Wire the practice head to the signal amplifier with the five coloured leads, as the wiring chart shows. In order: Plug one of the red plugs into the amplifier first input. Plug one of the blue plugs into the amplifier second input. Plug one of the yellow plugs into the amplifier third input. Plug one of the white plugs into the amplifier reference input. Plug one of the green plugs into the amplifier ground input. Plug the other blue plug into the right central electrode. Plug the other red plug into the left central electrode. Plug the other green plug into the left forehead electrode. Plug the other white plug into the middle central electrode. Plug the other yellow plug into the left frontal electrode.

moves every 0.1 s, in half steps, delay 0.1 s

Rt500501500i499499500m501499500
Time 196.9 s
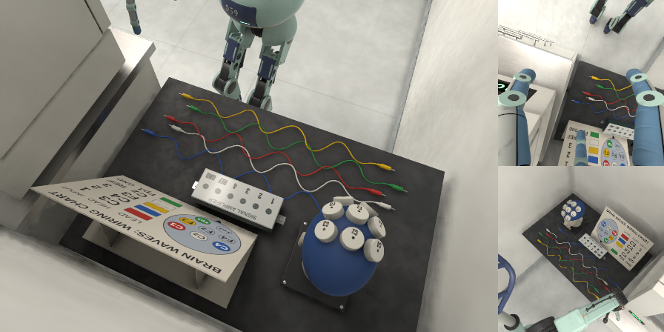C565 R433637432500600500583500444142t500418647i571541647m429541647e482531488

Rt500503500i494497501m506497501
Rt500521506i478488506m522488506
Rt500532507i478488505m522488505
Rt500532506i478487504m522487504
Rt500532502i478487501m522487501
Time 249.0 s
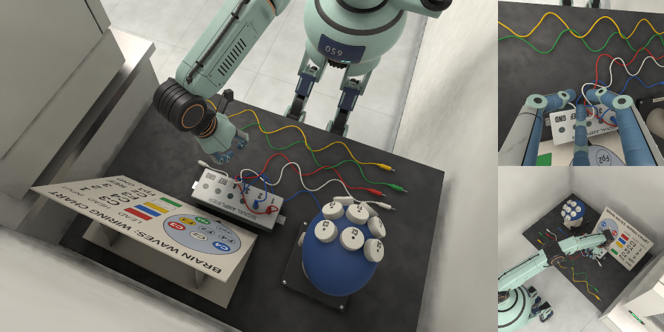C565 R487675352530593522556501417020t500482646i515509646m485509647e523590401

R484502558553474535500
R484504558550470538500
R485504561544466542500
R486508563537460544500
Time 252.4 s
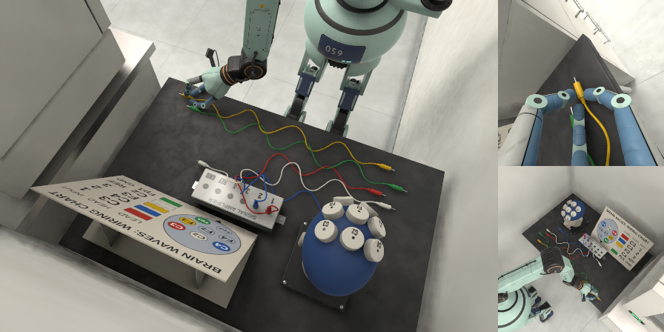C565 R454704413423564504564577496017t500482646i515505645m485505645e517578414

Ri486497495m514497494
Ri493501498m508501497
Ri494503499m507502499
Ri495503499
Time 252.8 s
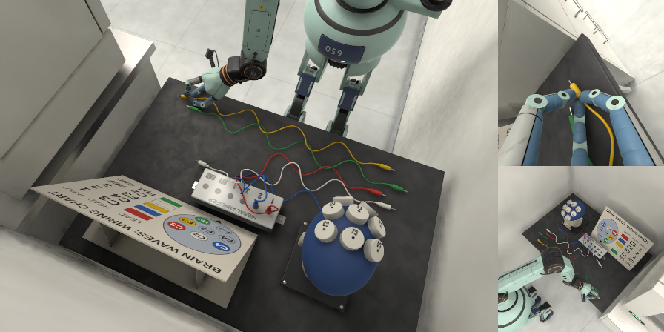C565 R454704413423564504564577496008t500482646i508502644m492502644e516579414

Rm506502499
Ri495502499
Rm505503499
Ri496502499
hold
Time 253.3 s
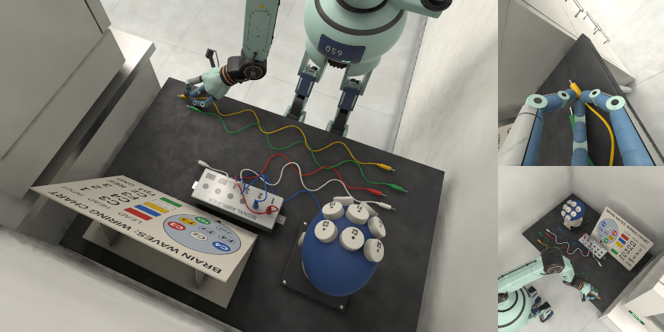C565 R454704413423564504564577496008t500482646i509502645m492502645e516579414

hold
Ri485496491m513496491
Ri485496490m514495490
Rm513496491
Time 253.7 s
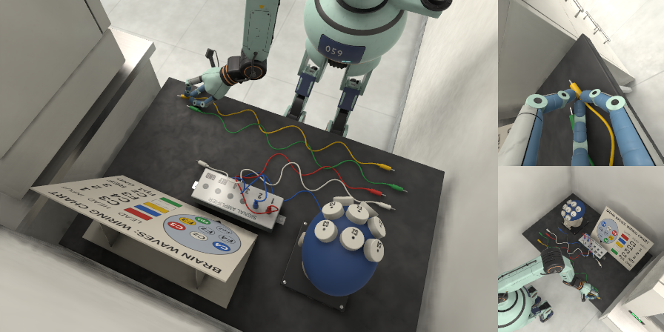C565 R454704413423564504564577496008t500482646i509502645m492502645e516579414

Ri486498492m512498493
Ri487500494m512499494
hold
hold
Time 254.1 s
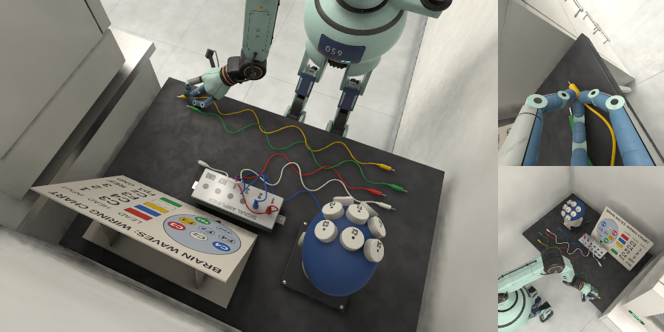C565 R454704413423564504564577496006t500482646i508500644m492500644e516579414

hold
hold
R501478498
R503456493500502500500
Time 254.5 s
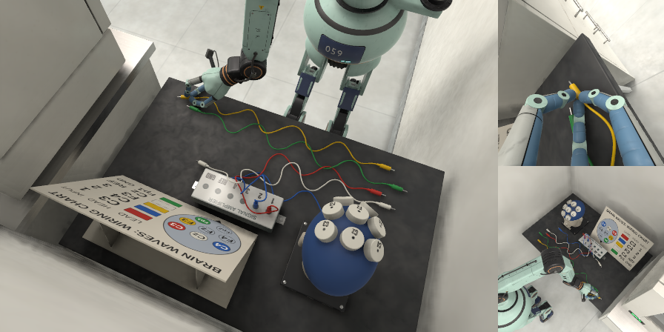C565 R454704413424564504564577496006t500482646i508500644m492501644e516579414

R510442474506512502500
R518438453511524504500
R525442435514534503500
R529450425515542501500
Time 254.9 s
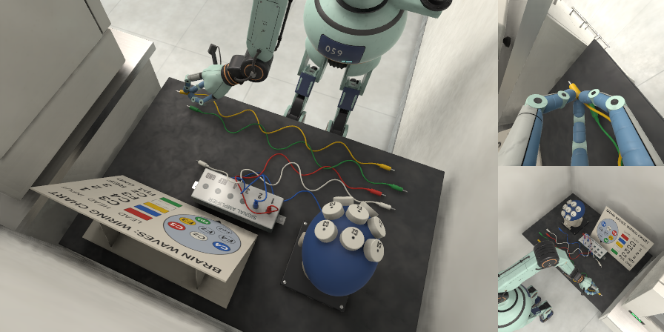C565 R456691406423562516562578493006t500482646i508500644m493501644e524571412

R531456420515550495500
R535458415512556485500
R535462413507558477500
R535464415500558468500
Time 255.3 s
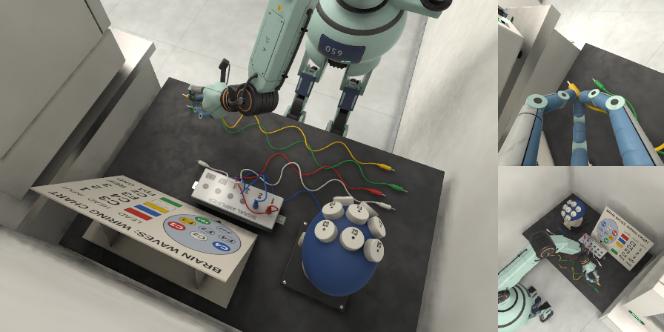C565 R463681390439563548561576477006t500482646i508501644m493501644e534573402

R533468419490556460500
R529474423480550456500
R526478426470544456500
R526480433461538457500
